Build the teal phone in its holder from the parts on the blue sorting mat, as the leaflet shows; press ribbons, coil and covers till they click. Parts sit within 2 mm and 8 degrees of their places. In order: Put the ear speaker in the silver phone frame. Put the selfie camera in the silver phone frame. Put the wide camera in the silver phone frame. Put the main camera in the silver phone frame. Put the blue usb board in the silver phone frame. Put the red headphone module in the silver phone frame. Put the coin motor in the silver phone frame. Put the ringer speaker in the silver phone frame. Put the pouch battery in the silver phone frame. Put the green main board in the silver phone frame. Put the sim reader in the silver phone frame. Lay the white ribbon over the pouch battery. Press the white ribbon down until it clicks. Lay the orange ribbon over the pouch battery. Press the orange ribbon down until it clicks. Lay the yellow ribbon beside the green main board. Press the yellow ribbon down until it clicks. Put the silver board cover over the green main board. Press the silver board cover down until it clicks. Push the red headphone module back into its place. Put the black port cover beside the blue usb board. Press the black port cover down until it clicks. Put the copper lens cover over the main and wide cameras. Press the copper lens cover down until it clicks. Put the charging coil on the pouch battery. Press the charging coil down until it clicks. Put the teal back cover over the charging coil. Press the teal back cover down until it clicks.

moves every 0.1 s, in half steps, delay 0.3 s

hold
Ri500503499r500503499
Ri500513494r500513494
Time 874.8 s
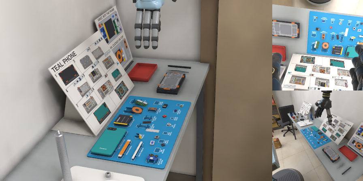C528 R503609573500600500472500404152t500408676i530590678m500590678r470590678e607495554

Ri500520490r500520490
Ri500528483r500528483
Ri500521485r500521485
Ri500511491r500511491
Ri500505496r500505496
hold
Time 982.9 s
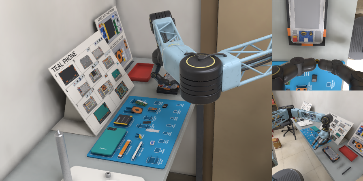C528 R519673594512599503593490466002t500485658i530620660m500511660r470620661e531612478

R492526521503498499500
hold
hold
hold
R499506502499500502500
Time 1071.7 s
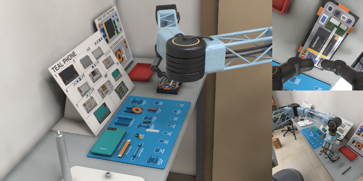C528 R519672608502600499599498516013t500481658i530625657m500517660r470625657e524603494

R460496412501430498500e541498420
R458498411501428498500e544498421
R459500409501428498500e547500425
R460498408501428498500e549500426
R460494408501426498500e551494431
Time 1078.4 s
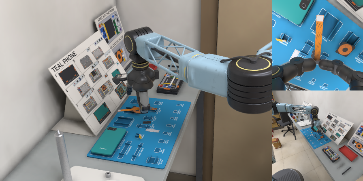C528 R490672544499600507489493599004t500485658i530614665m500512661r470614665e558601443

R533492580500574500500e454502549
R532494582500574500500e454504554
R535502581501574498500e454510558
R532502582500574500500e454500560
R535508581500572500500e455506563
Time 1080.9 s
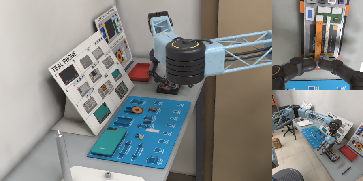C528 R517679608508600497594491467003t500485658i530614665m500512661r470614665e524606494

R500506500i500503498r500503498
hold
R500502500t500501500i500499501m500499500r500499501
Rt500499500i500498501m500501500r500498502
hold
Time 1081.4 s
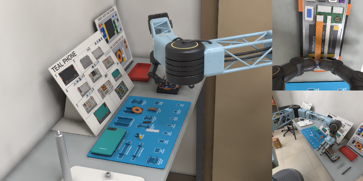C528 R517681608508600496594491467003t500485658i530618663m500512661r470618663e524606495

Rt500498500r500498501
Rt500498501m500502500
Rt500495501m500504500r500500499
Rt500494501r500501499
Rt500494501
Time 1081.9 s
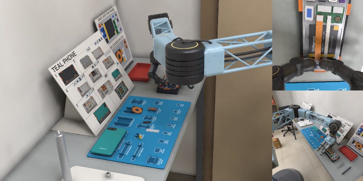C528 R517681608508600496594491467005t500485657i530615664m500513661r470615665e524606495

Rt500494502
Rt500494502
R497498501t500494503
R497494501t500493503
R497488501
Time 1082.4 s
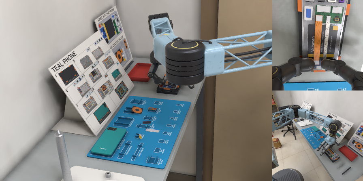C528 R517681608508600496594491467011t500482657i530616664m500516661r470616664e524606495

R498484499t500494503
R498488499
R500494500t500500501i500502499m500501500r500501499
Rt500504499i500505496r500505496
Rt500505498i500506495r500507495
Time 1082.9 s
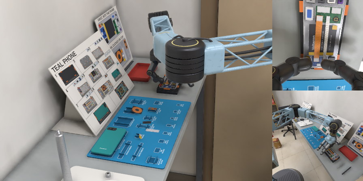C528 R517679607508600496594491467017t500476659i530616664m500516661r470616664e524605495

Ri500506495m500500499r500507495
R515500511e496506513
R537502533498502499500i500503498r500501499e488508534
R549504546t500501500r500501499e485504546
R543506540e489492541
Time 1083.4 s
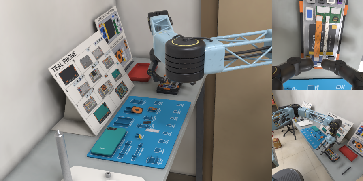C528 R517678608508600496594491467014t500480658i530622659m500517660r470624658e524604495

R527508522r500502498e492504525
R511506510e499502511
R503506504e498510504
R500518500
R500512500r500503497
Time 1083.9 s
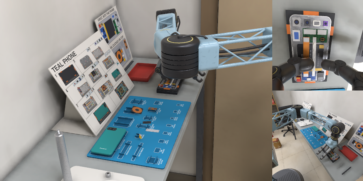C528 R526679616508600495594490466013t500481658i530625657m500517660r470623659e521605503

hold
R501506498498500499500
hold
Rt500499502
hold
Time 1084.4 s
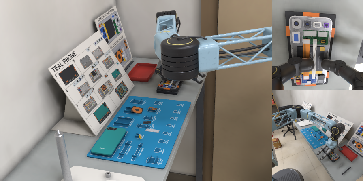C528 R526681616508600495594491466012t500481657i530625657m500517660r470622659e521606503

R503498499
R501490498t500499503
R496486494
R486484487
R461484466502500501500t500500499e511496463
R443486448e516498448
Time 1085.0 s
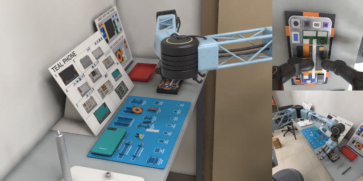C528 R526681616508599495594490466013t500481658i530625657m500517660r470622659e521605503

R455490456
hold
R499500502
hold
R498500499
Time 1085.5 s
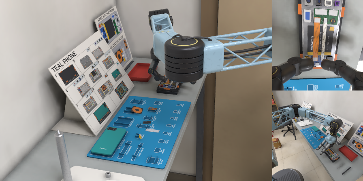C528 R517677607509600496594490466013t500481658i530625657m500517660r470622659e524604495

hold
R499498497
R497490488500498500500
R493480472502496501500
R485476444502492501500e521490446
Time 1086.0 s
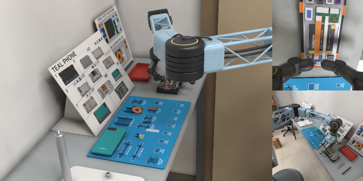C528 R517677608508600495594491466013t500481658i530625657m500517660r470622659e524604495

R475476417501490503500e533492423
R469484399499488502500e541494409
R468488391499488502500e549492406
R467490389502486501500e554494406
R467492389502486501500e557496410
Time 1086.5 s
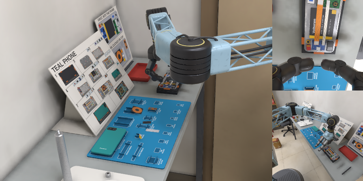C528 R514673597508600497595492471013t500481658i530625657m500517660r470622659e528601485

R465494388499486502500e558494417
R469504390499486502500e557502423
R467500389499486502500e560502427
R467500389499486502500e560498431
R467510389499486502500e559504437
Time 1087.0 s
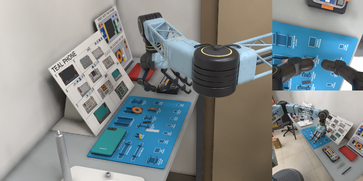C528 R505671570507600499598493482013t500481658i530625657m500517660r470622659e541600462

R464506390499486502500e559502442
R467510389498486504500e559504446
R468516391498488504500e556510452
R468516396499488502500e552508456
R472524407499488502500e543512465
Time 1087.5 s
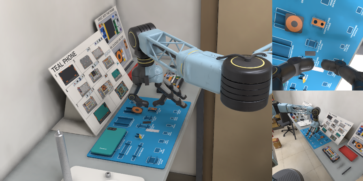C528 R497672542505600500600495494013t500481658i530625657m500517660r470622659e556601444

R480530431499490502500e532514475
R488530456e518516486
R494518484
hold
hold
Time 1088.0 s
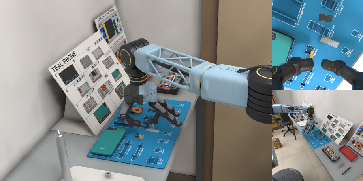C528 R490677518504600501600496504013t500481658i530625657m500517660r470622659e568604434

hold
R500500500
R500510500
R501526498498500499500
R501534498496500498500
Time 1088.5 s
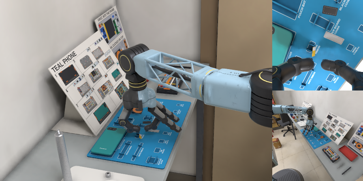C528 R489679515504600500600496504013t500481658i530625657m500517660r470622659e569606434

R501528498e496514505
R502516501
R504510500
R504508500
R504504500
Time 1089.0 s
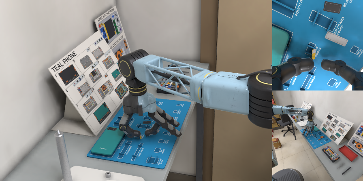C528 R489685515504600498600496504013t500481658i530625657m500517660r470622659e568607434

R506502501
R507504499
R507502499
hold
R504498502
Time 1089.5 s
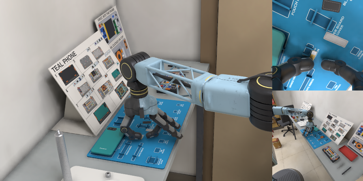C528 R490687515504600498600496504013t500481658i530625657m500517660r470622659e569608434

R502494501
R498490499
R494484499
R488482501e494496504
R487482500
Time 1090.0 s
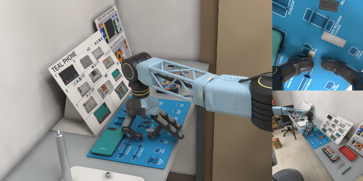C528 R491687515504600498600496504013t500481658i530625657m500517660r470622659e570608433

R489488499
hold
R499500502
hold
hold
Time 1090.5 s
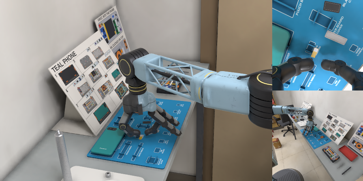C528 R489683514504600499600496505013t500481658i530625657m500517660r470622659e568606434

R496502503501508503500
R492506503501518503500
R492508503500524504500
R492508503500522504500e500508500
R496512503501514503500e503514499
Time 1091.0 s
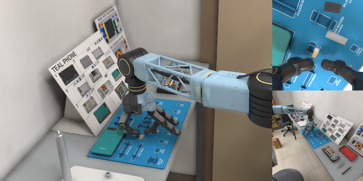C528 R488683515504600499600496503013t500481658i530625657m500517660r470622659e568606434

R497518501e500516500
R498516499
R502514501
R500502500
hold
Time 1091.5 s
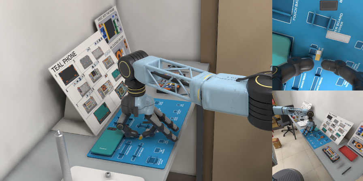C528 R486686515501600499599499488013t500481658i530625657m500517660r470622659e568608434

hold
Rt500502500m500499500r500502498
Rt500505500m500495500
hold
Rt500504500m500495500r500503497
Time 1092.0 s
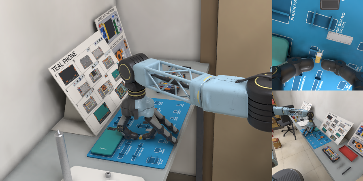C528 R486688515501600499599499488013t500481658i530625657m500517660r470622659e568609434

Rt500504500m500495500
Rt500504500m500495500
Rt500504500m500496500
Rt500501500m500499500
Rt500500499i500499501m500498499r500503498
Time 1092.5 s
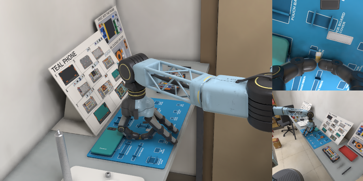C528 R486688515501600499599499488001t500486658i530625657m500510660r470621660e568609434

Ri500497503m500498498r500501499
Rt500501499i500496503m500497498r500499500
Ri500496503r500497503
Ri500497502r500495504
Ri500495504r500495504
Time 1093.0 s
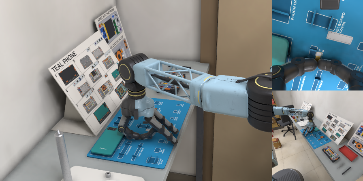C528 R486688515501600499599498488000t500487658i530623659m500509660r470622660e568609434

hold
hold
R500490500
R501478503
R507464517e497480501
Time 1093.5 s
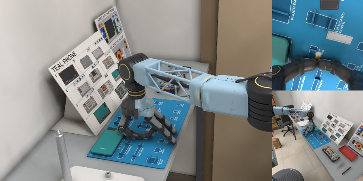C528 R487687515502600499599498488000t500487658i530618663m500509660r470618663e568609435

R515458534499502502500
R524456560500504500500e480480515
R531460579500504500500e472484522
R537472593500504500500e464488529
R542480598500504500500e459490536
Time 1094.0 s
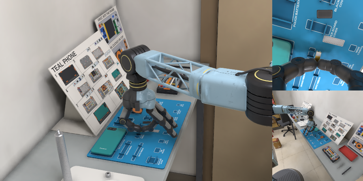C528 R488680519501600499599499488000t500487658i530615665m500509660r470616664e567605435

R543478600501504498500e455488538
R542482602503504499500e452492544
R541490604503506499500e450496549
R544494603e447498555
R542490602501504498500e446496558
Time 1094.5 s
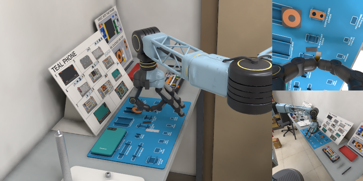C528 R498673543501600499599499484000t500487658i530615665m500509660r470616664e558601443

R543494605501504498500e446498563
R542500602501506498500e446502567
R542498602502506501500e448502571
R544496603502506501500e449498575
R544506603e450506580
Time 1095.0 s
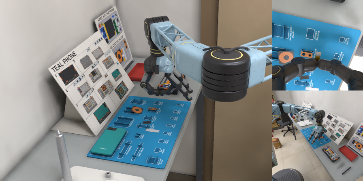C528 R509672569501600499598499481000t500487658i530615665m500509660r470616664e545600457

R540500601503504499500e450502585
R544506603503504499500e453508588
R542506602503506499500e456504592
R543518600e460512594
R539520594500504500500e465514592
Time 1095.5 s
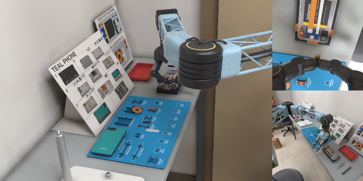C528 R519672594500600499597499477000t500487658i530615665m500509660r470616664e532601477

R536522586502504501500e473514585
R527528564e481520562
R513520537e490514535
R507512514e496508513
R505510504
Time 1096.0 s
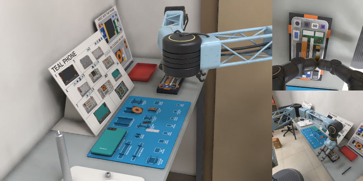C528 R529677618500600500596499473000t500487658i530615665m500509660r470616664e522603500

hold
hold
hold
R500502500496494500500m500498499
R502504501491488500500
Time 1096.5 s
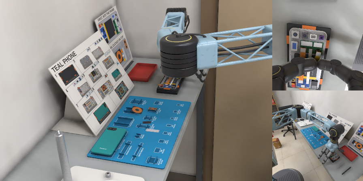C528 R531679621500600500596500473000t500487658i530615665m500509660r470616664e521605505

R501506503488484501500i500501499r500501499
R502508501489484504500i500502498r500502499
R500508500492488503500r500502498
R500508500i500502498r500502499
Ri500502499r500503498e500510500
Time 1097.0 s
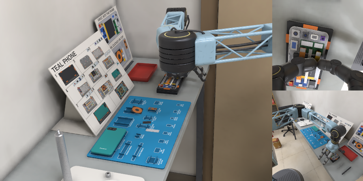C528 R531680621500600495598499481000t500487658i530616664m500509660r470616664e520603508

R500502500i500502499m500499500
Rt500499500i500502498m500501500r500505496
Rt500496500i500504497m500505500r500504496
Rt500494500i500505495m500508500r500504496
Ri500504496
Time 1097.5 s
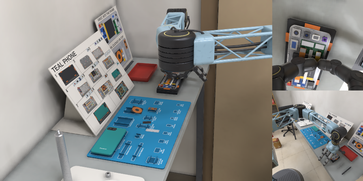C528 R531681621499600492599500485000t500487658i530619662m500509660r470620661e519603511

Rt500495501
Rt500496501i500503497
Ri500503497
Rt500497501i500503497
R500498500
R500494500i500506495
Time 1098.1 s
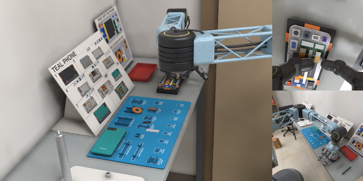C528 R531681621499600492599500485012t500481657i530620661m500517660r470625657e519603511

R500486500t500499501
R503482499t500501500i500505496
R503486499t500502500i500503497
R500494500
hold
hold
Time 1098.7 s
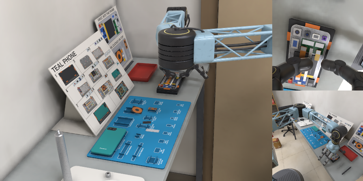C528 R531679621499600492599500485014t500479658i530623658m500517660r470625657e520601511

hold
R513502506504500491500
R524504509507500486500
R526506510508500484500
R519504507505500489500
